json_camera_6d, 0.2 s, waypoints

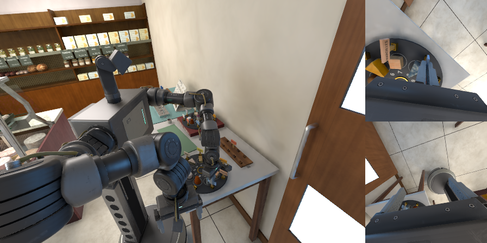R -5 311 518, 10 86 50, -95 23 -21, 110. L 159 322 896, 9 86 50, -66 43 -62, 4. Base. Camera 1667, -9 -86 -50
{"right": {"position": [-0.005, 0.311, 0.518], "rotation": [0.300, 0.452, -0.840, -0.949, 0.231, -0.215], "gripper": 0.110}, "left": {"position": [0.159, 0.322, 0.896], "rotation": [0.748, 0.271, -0.606, -0.657, 0.429, -0.620], "gripper": 0.004}, "base": [0.000, 0.000, 0.000]}

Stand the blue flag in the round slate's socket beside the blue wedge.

{"right": {"position": [-0.005, 0.310, 0.518], "rotation": [0.302, 0.454, -0.838, -0.948, 0.232, -0.216], "gripper": 0.110}, "left": {"position": [0.159, 0.322, 0.896], "rotation": [0.748, 0.270, -0.606, -0.657, 0.429, -0.620], "gripper": 0.017}, "base": [0.000, 0.000, 0.000]}
